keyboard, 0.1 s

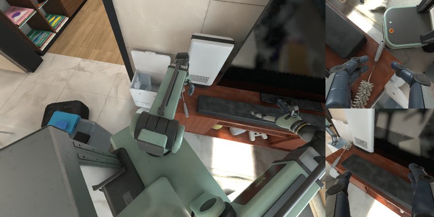R 540 614 290, -18 56 81, 93 -16 32, 126, tips 0 -75 146, 12 74 147, -12 74 147. L 152 746 447, 18 92 -35, -90 1 -44, 50, tips 0 34 146, 12 -33 147, -12 -33 147. Camera 1474, 1 91 42, 100 -1 0

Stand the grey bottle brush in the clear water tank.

L> d4 f14 s9 i1 e4 j1
